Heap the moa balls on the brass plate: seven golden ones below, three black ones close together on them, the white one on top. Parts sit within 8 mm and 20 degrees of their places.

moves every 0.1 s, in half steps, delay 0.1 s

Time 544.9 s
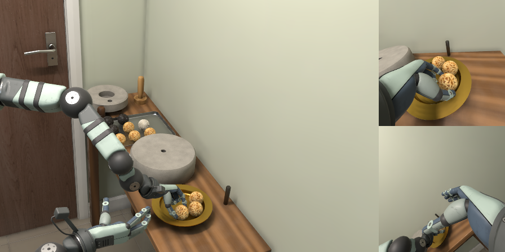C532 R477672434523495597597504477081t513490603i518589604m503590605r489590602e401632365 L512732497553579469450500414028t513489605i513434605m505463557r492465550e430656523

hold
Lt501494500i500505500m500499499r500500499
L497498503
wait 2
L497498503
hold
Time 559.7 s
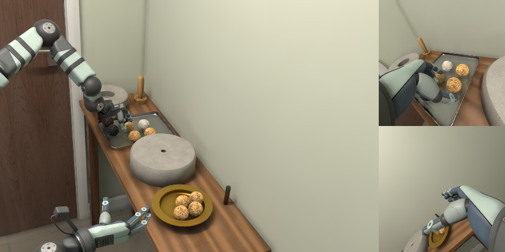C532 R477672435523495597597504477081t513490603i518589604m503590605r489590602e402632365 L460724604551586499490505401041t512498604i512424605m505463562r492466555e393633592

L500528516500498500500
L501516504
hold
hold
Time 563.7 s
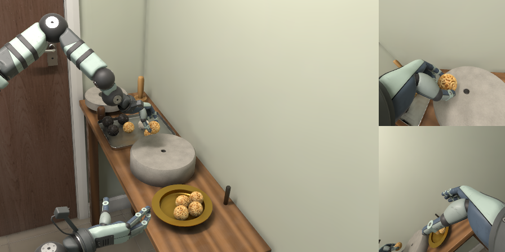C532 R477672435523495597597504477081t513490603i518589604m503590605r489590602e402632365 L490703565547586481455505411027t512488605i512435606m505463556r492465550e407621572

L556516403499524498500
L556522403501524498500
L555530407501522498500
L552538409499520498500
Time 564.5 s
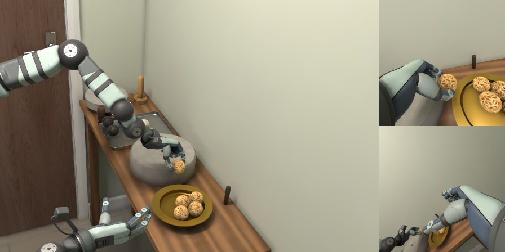C532 R477672434523495597597504477081t513490603i518589604m503590605r489590602e401632365 L511717528541585467432505427027t512488605i512435606m505463556r492465550e426636549

L520540466
L510530478500502500500
L503516490
hold
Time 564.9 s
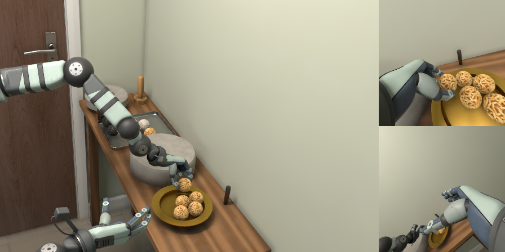C532 R477672434523495597597504477081t513490603i518589604m503590605r489590602e401632365 L515725521540585466429505430027t512488605i512435606m505463556r492465550e429643543

hold
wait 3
L497498503
hold
hold
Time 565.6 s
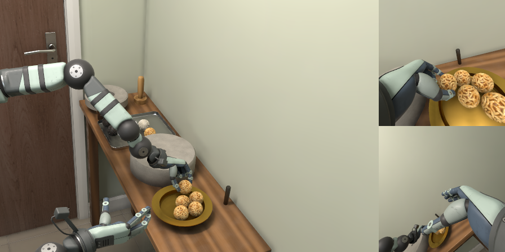C532 R477672434523495597597504477081t513490603i518589604m503590605r489590602e401632365 L515725521540585466429505429027t512488605i512435606m505463556r492465550e429643544

hold
L499510504
L498520506501500498500
L496524505
L497520503
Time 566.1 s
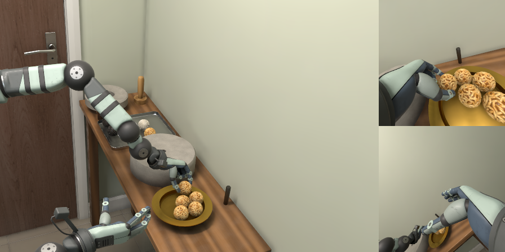C532 R477672434523495597597504477081t513490603i518589604m503590605r489590602e401632365 L515728522541585466429506430027t512488605i512435606m505463556r492465550e429645543

L498512501
L496506501
L498502501
hold
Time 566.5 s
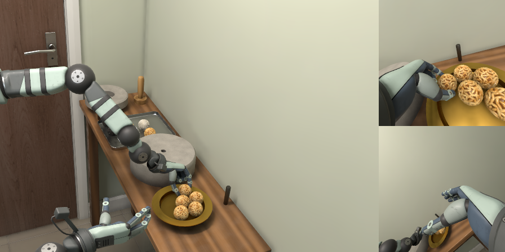C532 R477672434523495597597504477081t513490603i518589604m503590605r489590602e401632365 L515731522541585466429506430027t512488605i512435606m505463556r492465550e429647543

hold
hold
L498500501t500497500i500503500
Lt500499500i500500501
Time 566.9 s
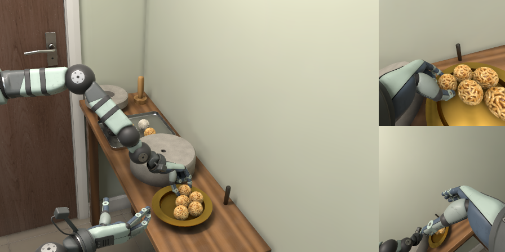C532 R477672434523495597597504477081t513490603i518589604m503590605r489590602e401632365 L515731522541585466429506430027t512488605i512435606m505463556r492465550e429647543

L498502501t500501500i500499500
L497502503
L497502503t500501500i500499499
Lt500501500i500498500
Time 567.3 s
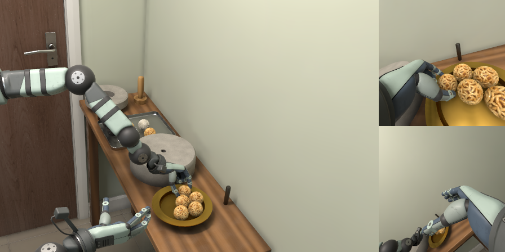C532 R477672434523495597597504477081t513490603i518589604m503590605r489590602e401632365 L515732522541585466429506430030t512490605i512433606m505463556r492465550e429647543

Lt500505500i500495500
L497494503t500509500i500492500m500500503r500501503
L493484504i500492500m500500505r500501504
L490470508t500504500i500495500m500500505r500501504
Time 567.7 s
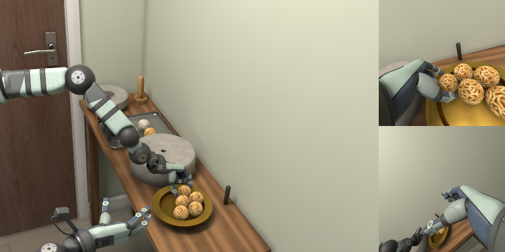C532 R477672434523495597597504477081t513490603i518589604m503590605r489590602e401632365 L515731522541585466429506429040t512497605i512426606m505463558r492466552e429646544

L481454516r500500503
L474440526498496499500t500499500m500500502e482454536
L465434544500492500500
L456436563500488500500
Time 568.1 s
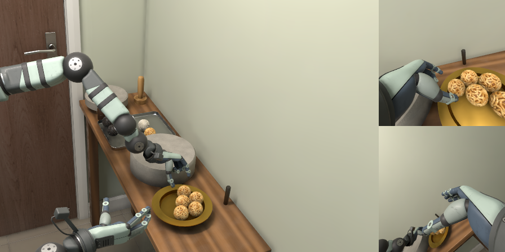C532 R477672434523495597597504478081t513490603i518589604m503590605r489590602e401632365 L510720528542585467431506427042t512498605i512424606m505464562r492466555e425637551

L451444582500484500500
L448456591500480500500
L446470597500478500500
L448480600500476500500
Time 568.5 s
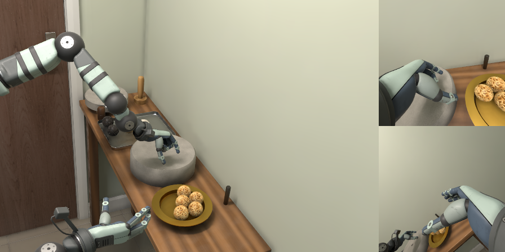C532 R477672434523495597597504478081t513490603i518589604m503590605r489590602e401632365 L500710546546585473442506419042t512498605i512424606m505464562r492466555e417627563

L449490602499474502500
L451496605500474500500
L451502605500474500500
L451508605500474500500
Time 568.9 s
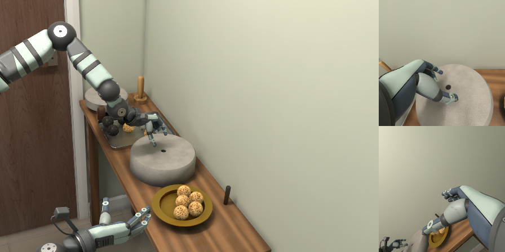C532 R477672434523495597597504478081t513490603i518589604m503590605r489590602e401632365 L490709568550585482458506409041t512498605i512424606m505464562r492466555e409625573

L453512603500474500500
L455518604500474500500
L459522603500474500500e472524542
L462528601500476500500
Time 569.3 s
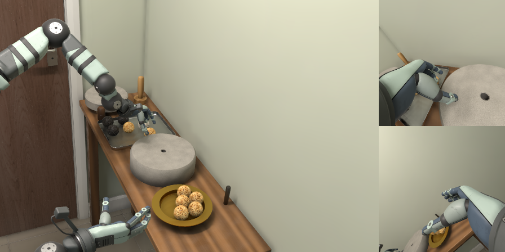C532 R477672435523495597597504478081t513490603i518589604m503590605r489590602e401632365 L481713590553585491476505403041t512498605i512424606m505464562r492466555e402628582

L465536598500480500500
L468542593500482500500
L479546575500486500500
L491546556500490500500
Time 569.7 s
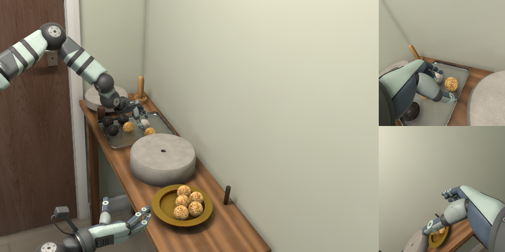C532 R477672435523495597597504477081t513490603i518589604m503590605r489590602e402632365 L475721609553585498489505401041t512498605i512424606m505464562r492466555e398634588

L499540533500494500500
L504530516
L503516503
hold
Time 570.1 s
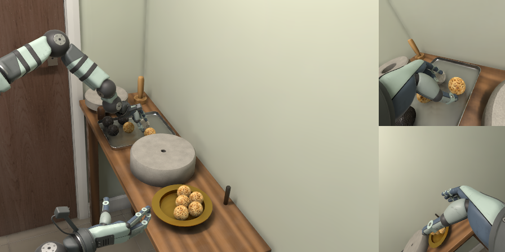C532 R477672435523495597597504477081t513490603i518589604m503590605r489590602e402632365 L476728614553585499491505401041t512498605i512424606m505464562r492466555e401639588

hold
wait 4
L499498498
hold
hold
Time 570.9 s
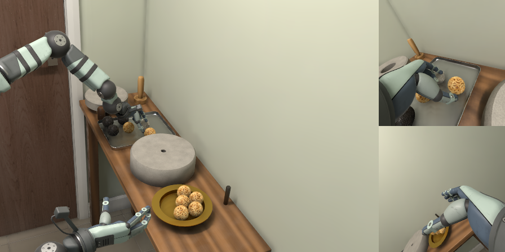C532 R477672435523495597597504477081t513490603i518589604m503590605r489590602e402632365 L476728613553585499491505401041t512498605i512424606m505464562r492466555e401639588

hold
L508516500502500501500t500499500i500501500
L520530501t500497500i500503500
L523532500
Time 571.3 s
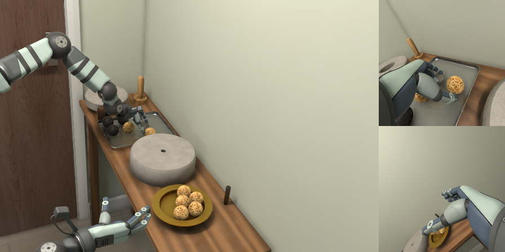C532 R477672435523495597597504477081t513490603i518589604m503590605r489590602e402632365 L478732613553585500491506401040t512497605i512425606m505464562r492466555e404642586

L519524499t500497500i500503500
L508516500t500497500i500503500
L504508501
Lt500498500i500503500
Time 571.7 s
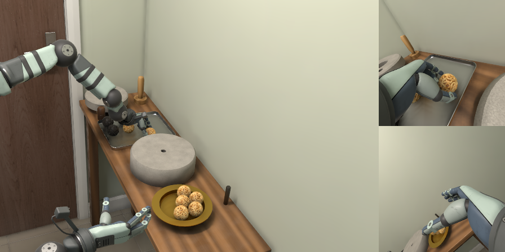C532 R477672435523495597597504477081t513490603i518589604m503590605r489590602e401632365 L481736613553585500491506401035t512493605i512429606m505464562r492466555e407645584

L500500500t500497500i500503500
Li500503500
Lt500497500i500504500
Lt500497500i500504500
Lt500496500i500505500
Lt500499500i500502500
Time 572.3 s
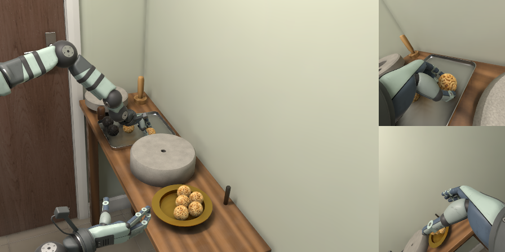C532 R477672435523495597597504477081t513490603i518589604m503590605r489590602e401632365 L481736613553585500491506401029t512490605i512434606m505464562r492466555e408646584

Lt501495499i501506499m500500499r500500499
L498496499m500500497r500500497
L498480499t501493499i501507499
L499460496m500500497
L499438489500502500500t500493500m500500497r500500498
L501424480500504500500r500500498
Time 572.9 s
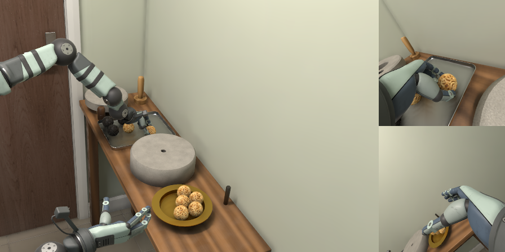C532 R477672435523495597597504477081t513490603i518589604m503590605r489590602e401632365 L481729612553585500491506401028t513489604i513435605m505463558r492466552e405641585

L506414462500506500500
L510412442498506499500
L513420421498508499500m500500499r500499499
L517436407498510499500
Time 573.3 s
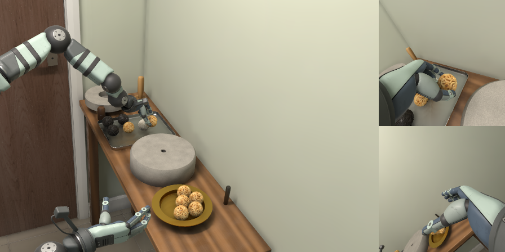C532 R477672435523495597597504477081t513490603i518589604m503590605r489590602e402632365 L483713604553585497487505401028t513489605i513435605m505463557r492466551e402629583

L520456398498510499500
L521470392498510499500
L521484387498510499500
L521494387498510499500
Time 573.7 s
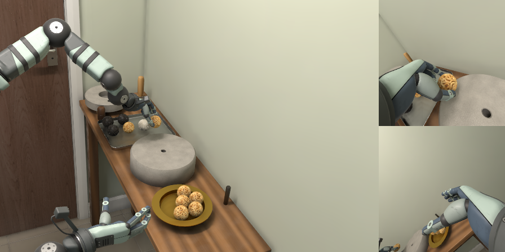C532 R477672435523495597597504477081t513490603i518589604m503590605r489590602e402632365 L487705582553584492480504402028t513489605i513435605m505463556r492465550e408624573

L521502387498512499500e542504445
L521508387496512499500
L520514389496512499500
L520518389498512499500
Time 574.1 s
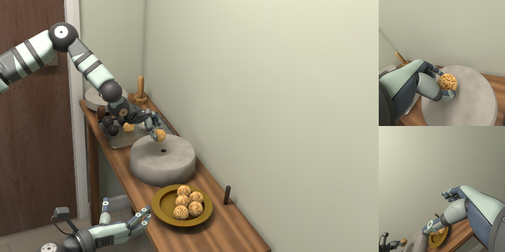C532 R477672435523495597597504477081t513490603i518589604m503590605r489590602e402632365 L492706558553584487472502404027t513489605i513435605m505463556r492465550e417624561

L519524391498512499500
L519526391498510499500
L519530393496510499500
L518534395496510499500
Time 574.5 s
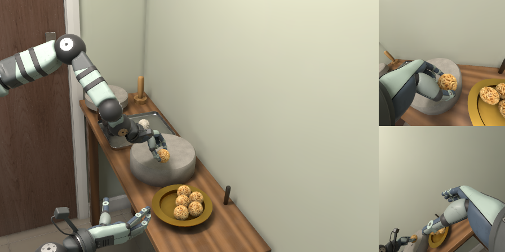C532 R477672434523495597597504477081t513490603i518589604m503590605r489590602e402632365 L497711534551584482464501407027t513489605i513435605m505463556r492465550e424629545

L519538400499508498500
L518538403499506498500
L515536417498506499500
L510534434
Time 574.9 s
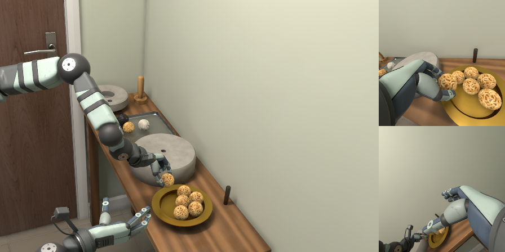C532 R477672434523495597597504477081t513490603i518589604m503590605r489590602e402632365 L501719513551583478459500409027t513489605i513435605m505463556r492465550e429638530

L506528456
L503520474
L501510490
hold
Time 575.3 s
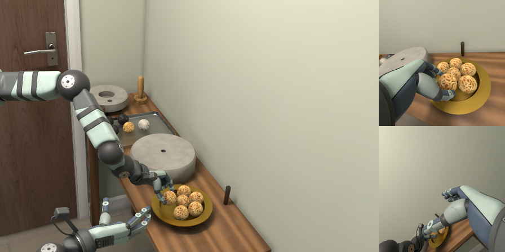C532 R477672434523495597597504477081t513490603i518589604m503590605r489590602e402632365 L503725504551583477458500409027t513489605i513435605m505463556r492465550e429644523

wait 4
L497498503
hold
L497498503
hold
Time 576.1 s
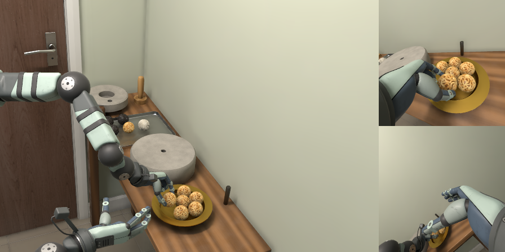C532 R477672434523495597597504477081t513490603i518589604m503590605r489590602e402632365 L503725504551583477458500409027t513489605i513435605m505463556r492465550e429644523

hold
L497512503
L499524504501502498500
L499526504
L499518504
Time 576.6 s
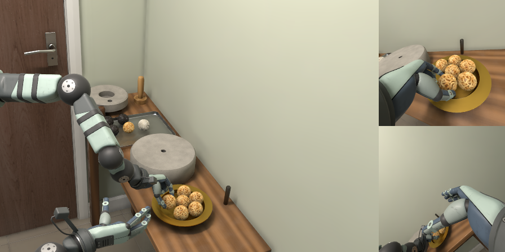C532 R477672434523495597597504477081t513490603i518589604m503590605r489590602e402632365 L503729505551583476457501410027t513489605i513435605m505463556r492465550e430646523

L498512501
L498506501
L498502501
hold
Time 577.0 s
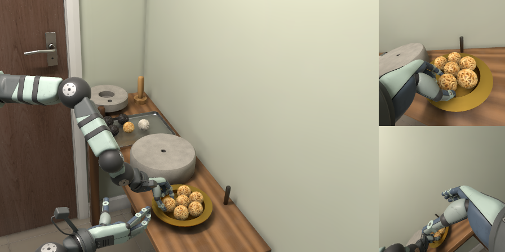C532 R477672434523495597597504477081t513490603i518589604m503590605r489590602e402632365 L503731505551583476457501410027t513489605i513435605m505463556r492465550e430648523

hold
L498500501t501495500i500505500
L496502501t500498500i500502500
L498502501t500501500i500499500
L498502501
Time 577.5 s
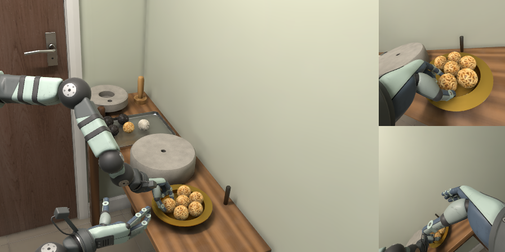C532 R477672434523495597597504477081t513490603i518589604m503590605r489590602e402632365 L503732505551583476457501410029t513490605i512434606m505463556r492465550e430648523

Lt500501500i500499500
L498500501t500501500i500499500
L497498503t500503500i500497500
L495494503t500506500i500493500m500500502r500501502
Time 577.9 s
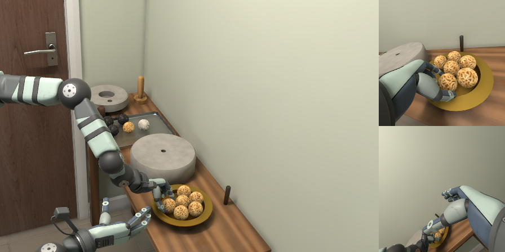C532 R477672434523495597597504477081t513490603i518589604m503590605r489590602e402632365 L503732505551583476457501410031t513491605i513432606m505463556r492465550e430648523

L493484504t500507500i500492500m500500504r500501503
L488474507t500505500m500500505r500501504
L479458517t500502500m500500504r500500503
L472448527500498500500r500500503
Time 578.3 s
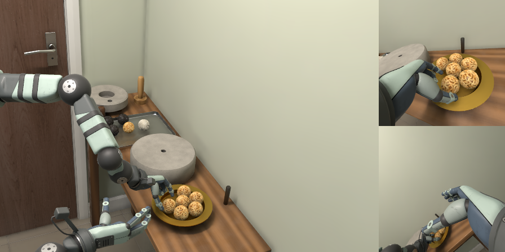C532 R477672434523495597597504478081t513490603i518589604m503590605r489590602e402632365 L500727506551583476457501410041t512498605i512425606m505464561r492466554e429643525

L461448552500496500500
L453456572500496500500m500500501e487454569
L450464590502494501500
L451474596501492502500
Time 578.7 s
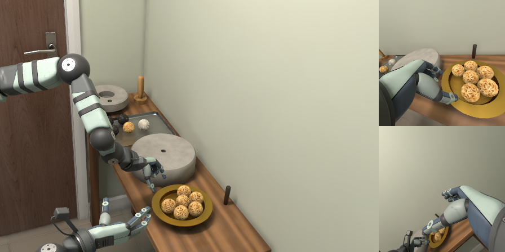C532 R477672434523495597597504478081t513490603i518589604m503590605r489590602e401632365 L492718520552583479460501408041t513498605i512425606m505464562r492466555e426633539

L452480601501490502500
L452486601502490501500
L451490603502490501500
L453494603502490501500
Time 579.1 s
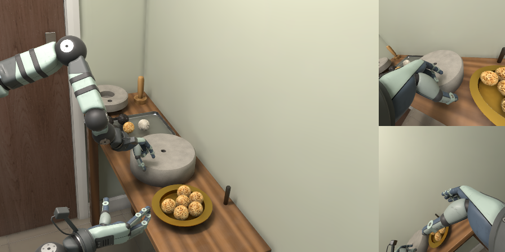C532 R477672434523495597597504478081t513490603i518589604m503590605r489590602e401632365 L482715541552584483467502406041t512498605i512425606m505464562r492466555e420627554

L455496604502490501500
L455500604502490501500e458498578
L455502604502488501500e454504579
L455504604502488501500
